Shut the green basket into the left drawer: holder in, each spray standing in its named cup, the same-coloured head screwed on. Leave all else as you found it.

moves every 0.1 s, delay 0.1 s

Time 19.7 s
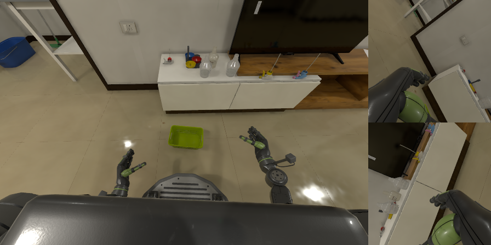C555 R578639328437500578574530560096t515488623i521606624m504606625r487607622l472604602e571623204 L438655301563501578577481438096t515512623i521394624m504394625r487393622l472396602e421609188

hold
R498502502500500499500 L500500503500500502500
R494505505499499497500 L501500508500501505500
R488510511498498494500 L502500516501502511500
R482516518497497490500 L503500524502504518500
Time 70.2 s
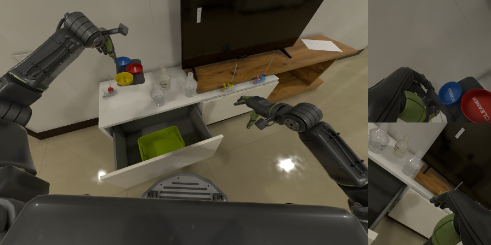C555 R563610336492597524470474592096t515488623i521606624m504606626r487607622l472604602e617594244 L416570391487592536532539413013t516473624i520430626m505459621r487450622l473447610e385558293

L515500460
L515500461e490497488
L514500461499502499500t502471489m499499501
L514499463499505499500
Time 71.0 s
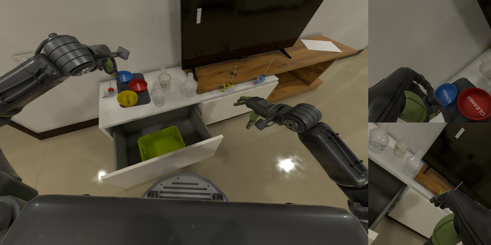C556 R566613336492597524471474592096t515488623i521606624m504606626r487607622l472604602e619597243 L433573357493592538516539409012t517472624i520430626m504460622r487450622l473447610e375560277

L514499476499523499500
L514501477500525499500
L513506480500525499500
L513512483499524500500
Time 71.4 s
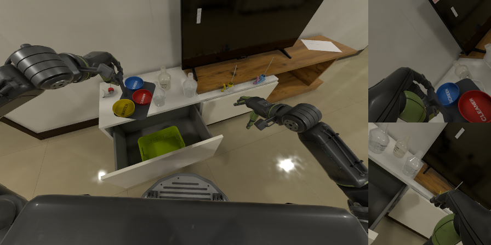C556 R566613336492597525471474592096t515488623i521606624m504606626r487607622l472604602e619597243 L439574348505592538488538408012t515472624i521430626m505461622r487450622l473447610e370558267

L513519487499523500500
L513526492500523499500
L512533496500523499500
L511537498500523499500
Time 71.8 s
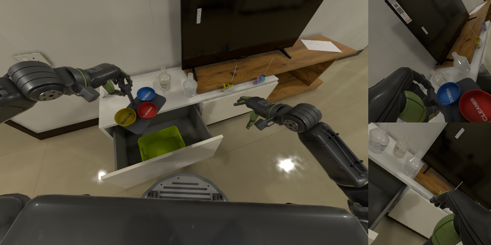C556 R566613336492597525471474592096t515488623i521606624m504606626r487607622l472604602e619597243 L446584341519593533453538420012t515472624i521430626m505461622r487450622l473447610e367557257

L511538498500523499500
L512538500500522499500
L513538502500521500500
L513536505501519500500
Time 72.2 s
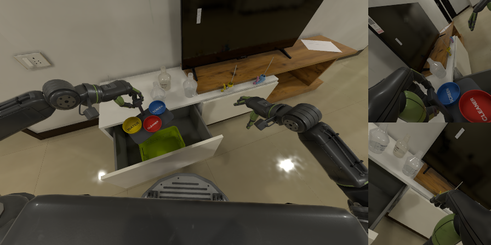C556 R566613336492597525471474592096t515488623i521606624m504606626r487607622l472604602e619597243 L450599340528593525432538437012t515472624i521430626m505461622r487450622l473447610e368561259

L514534507501517500500e511520523
L513530508500514500500
L511525509500511500500
L508518508500508500500
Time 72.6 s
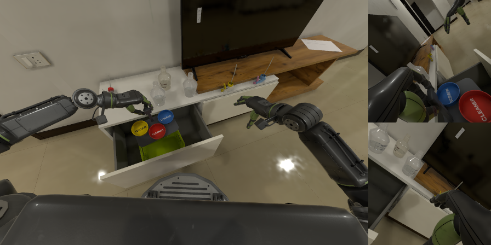C555 R563610336492597524470474592096t515488623i521606624m504606626r487607622l472604602e617594244 L453611343533593518418538456012t515472624i521430626m505461622r487450622l473447610e370566268

L506511506501505500500
L503505503
L501502501
hold
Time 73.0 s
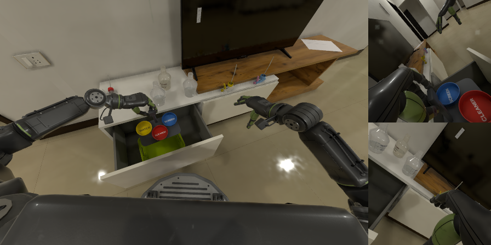C555 R563609336492597524470474592096t515488623i521606624m504606626r487607622l472604602e617594244 L456617345535592515415538463012t515472624i521430626m505461622r487450622l473447610e374572272

hold
hold
L499503500498500500500
L499508501497500500500
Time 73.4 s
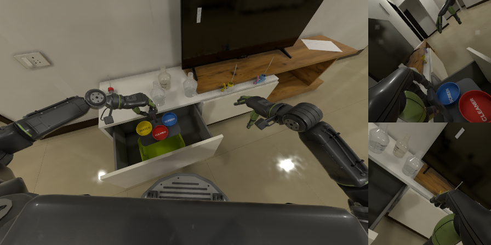C555 R563610336492597524470474592096t515488623i521606624m504606626r487607622l472604602e617594244 L456617345535592515415538463012t515472624i521430626m505461622r487450622l473447610e374572272

L498516502495499500500
L497522503494498500500
L497528503492498500500
L497532503492498500500
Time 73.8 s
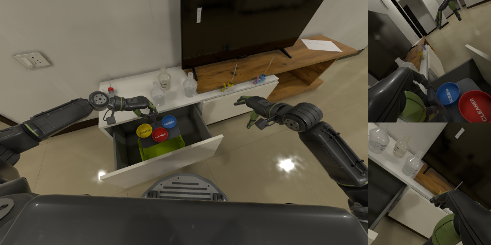C555 R563610336492597524470474592096t515488623i521606624m504606626r487607622l472604602e617594244 L455626346535593508416535459012t515472624i521430626m505461622r487450622l473447610e376576275

L497533503494499500500e509512507
L497533503496499501500t507472490i499527491m500500499
L498532503498499501500
L499532502
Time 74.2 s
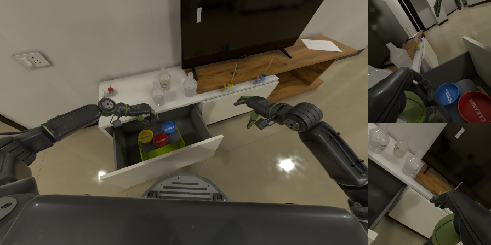C555 R563609336492597524470474592096t515488623i521606624m504606626r487607622l472604602e617594244 L454639347534594501416531455012t515472624i522430626m505461621r487450622l473447610e379580277

L499530502
L500529502
L500526501
L499525502
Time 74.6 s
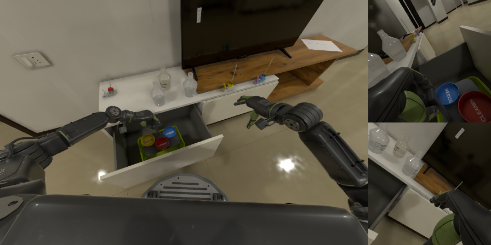C555 R563609336492597525470474592096t515488623i521606624m504606626r487607622l472604602e617594244 L454654347534594501416531455012t516472624i523430626m505461621r487450622l474448609e385590277

L498523503
L497522503e511510504
L497521503e511509505
L498521503
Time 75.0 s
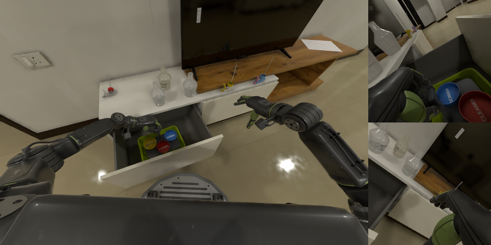C555 R563609336492597525470474592096t515488623i521606624m504606626r487607622l472604602e617594244 L454663347533594502416531455012t516472624i523430626m505461621r487450622l473447609e388594277

L500520502
L500519501498500499500
L500517500
L500515500
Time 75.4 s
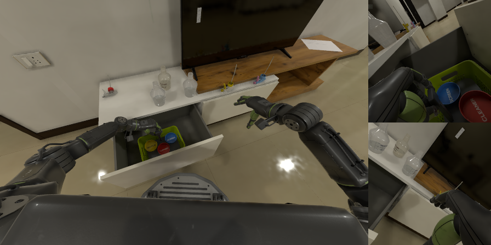C555 R563610336492597524470474592096t515488623i521606624m504606626r487607622l472604602e617594244 L453674348534594500417530454012t516472624i523430626m505461621r487450622l473447609e396600279

L500513500
L500512500
L500511500
L500509500
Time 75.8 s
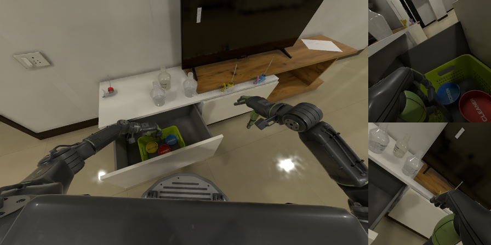C555 R563610336492597524470474592096t515488623i521606624m504606626r487607622l472604602e617594244 L453679348534594500417530454012t516472624i523430626m505461621r487450622l473447609e399603279

L500507500
L500504500
hold
hold
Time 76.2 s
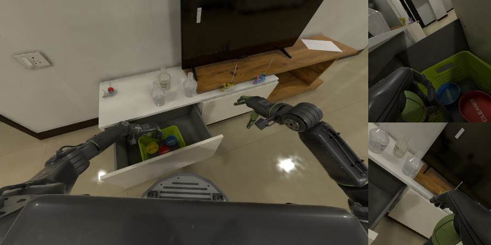C555 R563609336492597525470474592096t515488623i521606624m504606626r487607622l472604602e617594244 L454682348535594500417531454012t516472624i523430626m505461621r487450622l473447609e401604280

Rt500516501i500488501m500489499r500488500l500491505 Lt503486496i498514496
Lt501500500i500501500
Rt500514501i500487501m500489500r500489500l501491504 Lt500502500i500498500m500498500r500498500l500498500
Rt500512500i500489500m500488500r500489500l501491503 L499502500501500500500t500504500i500496500m499495500r500496500l500495500
Rt500513500i500489500m500488500r500488500l500491502 Lt500509500i500492499m497480504r500483500l500484500
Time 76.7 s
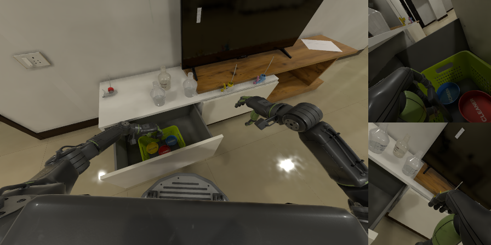C555 R563610336492597524470474592076t515503624i521593626m504595625r487595622l472595607e617594244 L454682348534594500417530454014t516474624i523428626m505460621r487450622l473447609e401604280

Ri500490500m500488500r500489500l500490502 Lt500519500i499480498m498468504r499463499l499475500
Rt500504500i500496500m500495500r500490500l500493501 Lt500513500i499485499m498466503r499465498l499479501
Rt500502500i500495500m500495500r500495500l500494500 Lt500507500i499495500m500482501r501475497l500485500
Ri500498500m500499500r500496500l500496500 Li499506500m502488501r502495499l501492499
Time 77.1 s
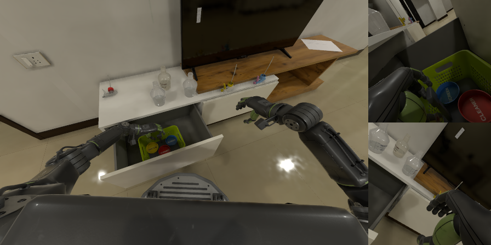C555 R563610336492597524470474592051t515515624i521581626m504581625r487582622l472584609e617594244 L453683348534594501417531454053t516489624i522411625m502430624r487418621l472424610e402605279

Rt501513498i500493499m500496499 Lt499499500i499507500r501505501
Rt500504500i500497500m500498500 Lr500507502l500498499
Rt501513498i500492499m500495500 Li500502500
Rt499494501i500502500m500499501 Lr500502501
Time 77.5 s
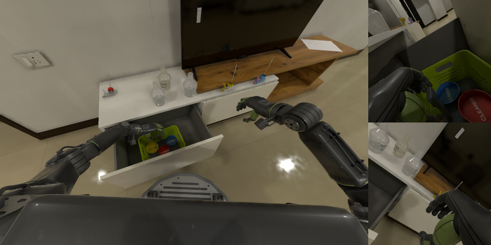C555 R563610336492597524470474592039t516523624i521575625m504578625r487578622l472580609e617594244 L453683348534594501417531454056t515489624i521417625m504419625r488415621l473416609e402605279

hold
Rt499491501 L500499500
Rm500501500
L500496500
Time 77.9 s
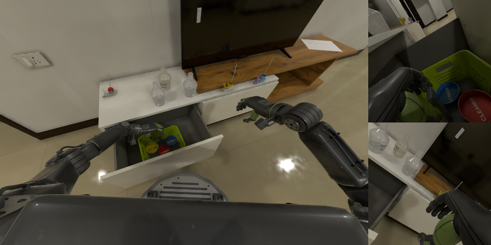C555 R563610336492597524470474592044t515518625i521577625m504577626r487578622l472580609e617594244 L453683348534594501417531454055t515489624i521418625m504418625r488417622l473416609e402605279

L500492500
L500488499
L500482499e486489500
R498499500 L500476500
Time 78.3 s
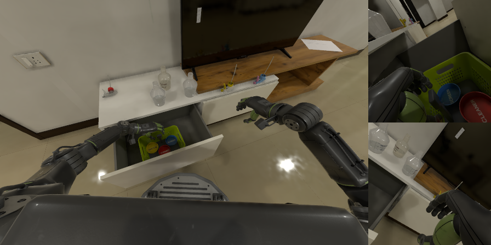C555 R563610336492597524470474592046t515516624i521577625m504577626r487578622l472580609e617594244 L454679348534594501417531454055t515489624i521418625m504418625r488417622l473416609e397602279

R495500500 L500471500
R488500499498500499500 L500466499499500500500
R478500497496500499500 L500460500
R468500496495500498500 L500456500
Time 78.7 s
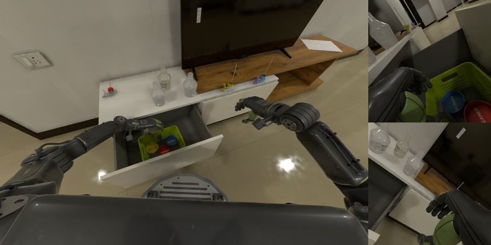C555 R560610336492597523470476592046t515516624i521577625m504577626r487578622l472580609e615595246 L453668348534594501417530454055t515489624i521418625m504418625r488417622l473416609e391596278

R459501495494500498500 L499445506e479470501
R453501495493500498500 L497447504e481469502
R451502495492500497500 L499452501499499499500e484474500
R453502495492500497500 L499459498497496496500
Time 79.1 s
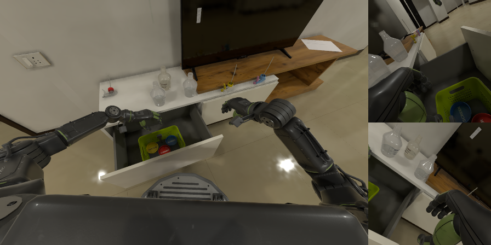C555 R541611334496599513470486594046t515516624i521577625m504577626r487578622l472580609e601604265 L454645348534594501417531453055t515489624i521418625m504418625r488417622l473416609e381582277

R454501495493500498500 L499467497495492493500
R460501495494500498500 L498478495494487489500
R469501496495500498500 L498488493492482485500
R480500498497500499500 L498494492491479483500
